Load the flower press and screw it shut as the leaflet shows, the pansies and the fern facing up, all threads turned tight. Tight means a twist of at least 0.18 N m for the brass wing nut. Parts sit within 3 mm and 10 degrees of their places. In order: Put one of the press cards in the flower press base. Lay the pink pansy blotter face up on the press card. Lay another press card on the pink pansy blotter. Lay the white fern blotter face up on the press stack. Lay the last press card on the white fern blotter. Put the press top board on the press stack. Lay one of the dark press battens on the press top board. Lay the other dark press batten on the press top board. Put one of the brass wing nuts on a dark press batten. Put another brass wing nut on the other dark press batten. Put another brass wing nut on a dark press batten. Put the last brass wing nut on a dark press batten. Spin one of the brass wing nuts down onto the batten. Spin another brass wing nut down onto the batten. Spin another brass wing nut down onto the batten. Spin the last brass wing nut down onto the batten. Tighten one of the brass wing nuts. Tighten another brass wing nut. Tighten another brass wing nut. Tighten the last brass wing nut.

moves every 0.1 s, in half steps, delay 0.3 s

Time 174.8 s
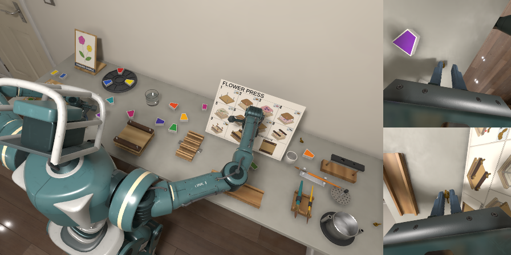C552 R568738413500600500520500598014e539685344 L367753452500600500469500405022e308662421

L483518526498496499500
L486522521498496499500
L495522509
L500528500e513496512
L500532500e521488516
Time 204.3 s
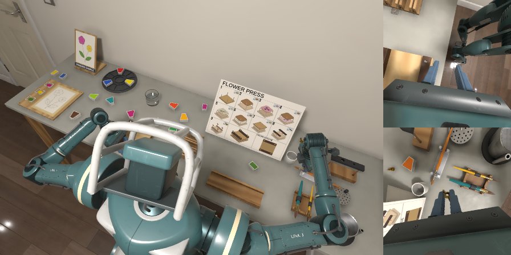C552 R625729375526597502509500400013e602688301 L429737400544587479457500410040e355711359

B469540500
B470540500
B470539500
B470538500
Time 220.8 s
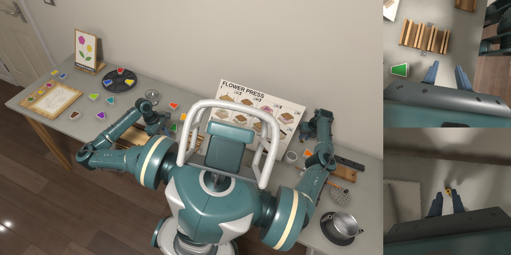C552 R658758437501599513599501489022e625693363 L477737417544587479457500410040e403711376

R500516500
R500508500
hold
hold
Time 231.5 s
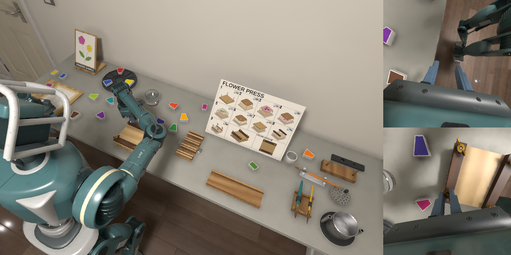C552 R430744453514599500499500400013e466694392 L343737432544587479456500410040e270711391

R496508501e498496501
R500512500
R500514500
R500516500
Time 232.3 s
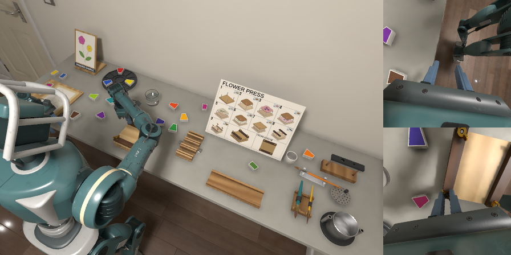C552 R426748453514599499498499400013e463695393 L343737432544587479456500410040e270711391

R500500500
hold
hold
hold
R500500500500500500512
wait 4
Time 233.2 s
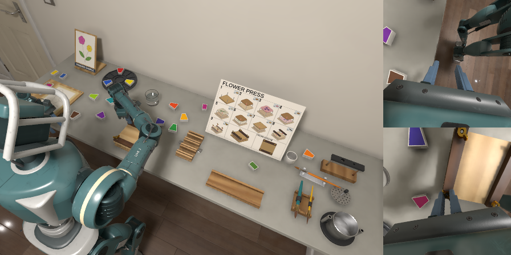C552 R426748453514599499499499400020e463695393 L343737432544587479456500410040e270711391

hold
R502482501500498500500 L522500502
R504466499502494501515 L546500506
R511460497502484499500 L556500507
R516466494504474499500 L556500507
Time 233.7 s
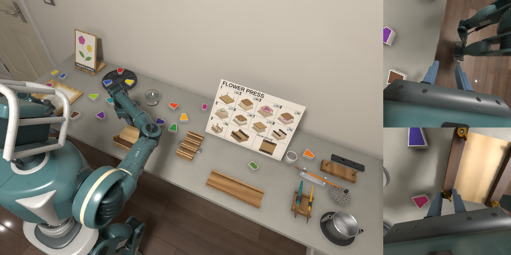C552 R426747453514599499499499400025e463694393 L345737432544587479456500410040e270710393

R517468492504470499500 L558498507
R519470493506468500500 L558498507
R525468492507460498500 L566500507e544534553
R532468490509448496500 L578500509
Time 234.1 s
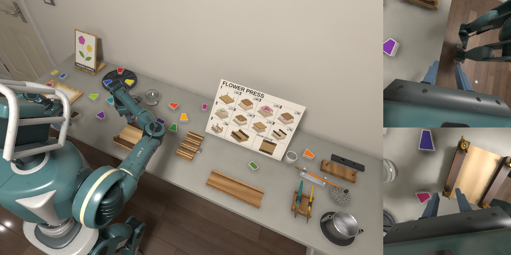C552 R429739452514599505515502401040e469691392 L357737433544587478456500410040e271701404

R537470487511440497500e565482468 L589500509
R542472484513430497500e571486459 L599500510502500501500
R546474481513420497500e579490447 L613500512
R549482480514412495500e579496438 L622498514502502501500
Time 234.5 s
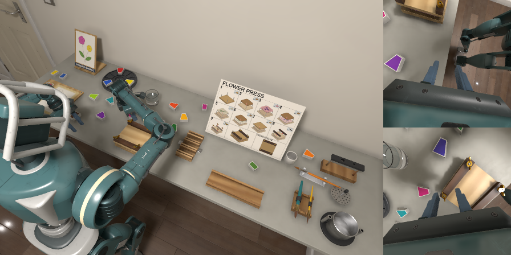C552 R435732450512598516549508413040e479688387 L372737435544587478457500410040e283712416

R549490480516412496500e574502433 L622498514
R545496479516412496500e567510429 L621500512
R546498477516412496500e559510429 L619500511
R546502475516412496500e553508427 L613500512
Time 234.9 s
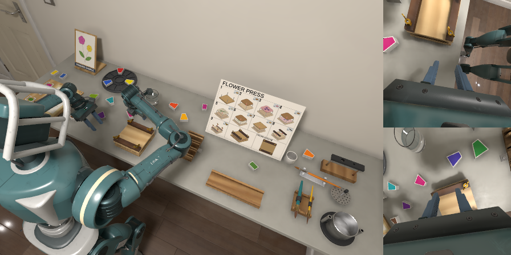C552 R445728446500595531590514458040e496687374 L397736437543587478456500410040e309722428

R546508475516412496500 L600502512
R546512475516410496500 L562502508
R547518473516410496500 L524500502
R547524471516412496500 L502500501500498500500
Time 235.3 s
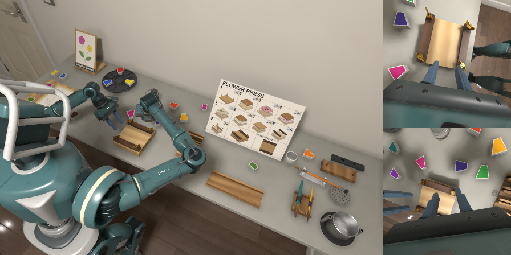C552 R455728441480591536597513521040e507689359 L420737439543588478456500410040e332723434

R545532471516412494500 L498500501
R540530475514428495500 L499500502500500500500
R527522483511448497500
R515512490507470498500
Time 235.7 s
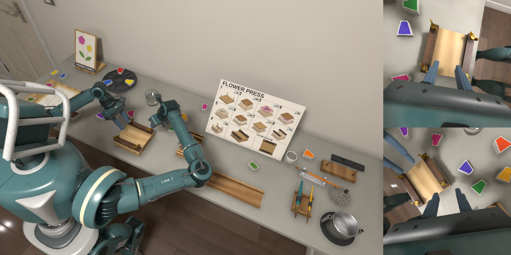C552 R465733434461588527565505576040e511693349 L424736440543588479456500410040e335722434

hold
hold
hold
B499501500
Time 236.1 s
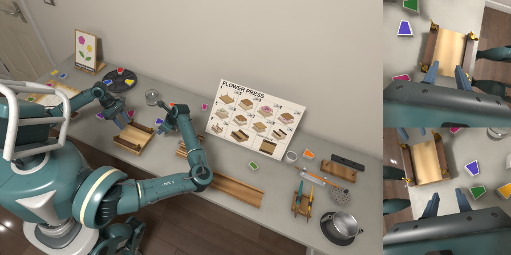C552 R469736432456587522544499590040e511695348 L424736440543588479456500410040e335722434

B497506500
B493514500
B489522500
B485528500
L498500499 B483531500
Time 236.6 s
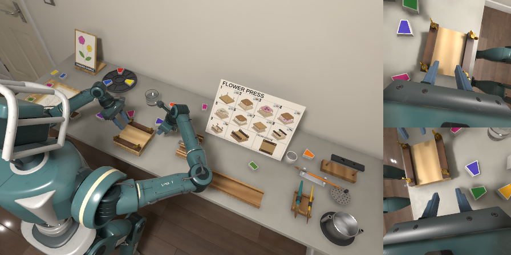C552 R466737432456587522544500590040e508695348 L421736440543588479456500410040e332722434

B482533499
B483533499
B485531500
B487526500
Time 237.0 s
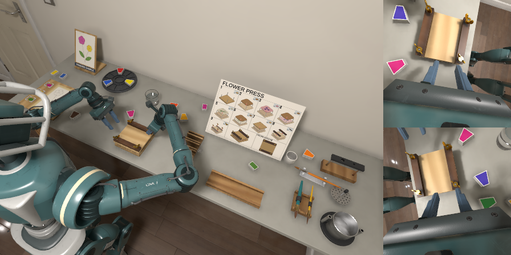C552 R452736431457587522544499590040e494695347 L407736439543587479456500410040e318723434

B490519500
B494511500
hold
hold
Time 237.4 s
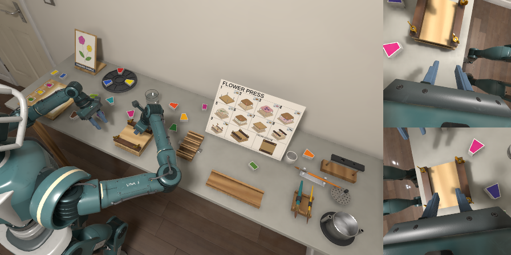C552 R439736431457588522544499590040e481695347 L394736439544587479456500410040e305723433

hold
hold
hold
hold
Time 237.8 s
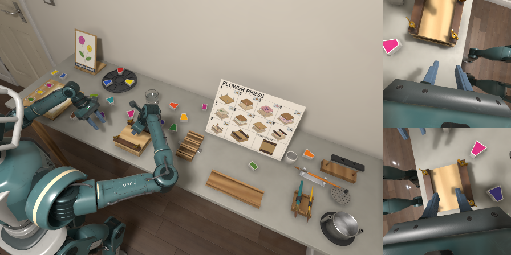C552 R438736431457587522544499590040e480695347 L393737439543588479456500410040e304723433

R510500501502480494492 L538502504
R523502500506458487500 L579502507
R537504502510434480500 L620500501
R545504504511418474500 L636502493
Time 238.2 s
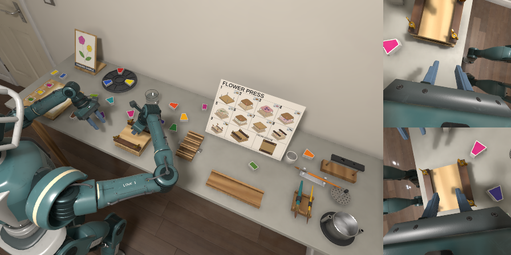C552 R439736431457588520540498592038e480695347 L395737439544587479456500410040e307722433

R544502508512408470500 L635514484
R539504510512406470500e480478544 L614526483
R531502517512408470500e480472542 L567522489502498499500
R525502521514408471500
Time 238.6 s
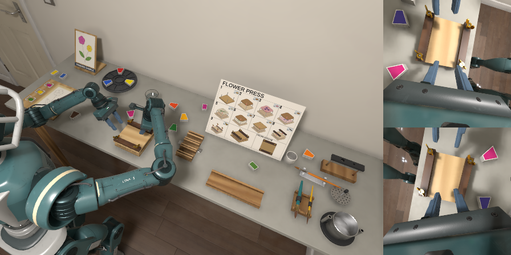C552 R447737432466594505484489598032e477693355 L422738438543587478456499410040e330717432

R518502526514406471500
R513502528512408472500
R507500527511424476500
R503500521507444481500
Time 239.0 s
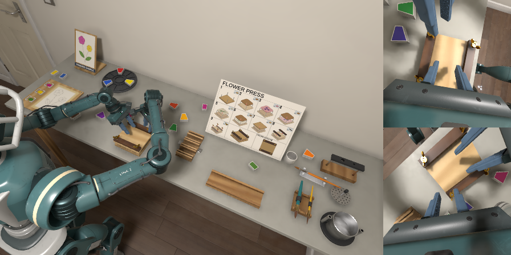C552 R453738436486599497424491565032e473688363 L430741436544587479457500410040e337716430

R501500511505470491500
hold
hold
R500500500
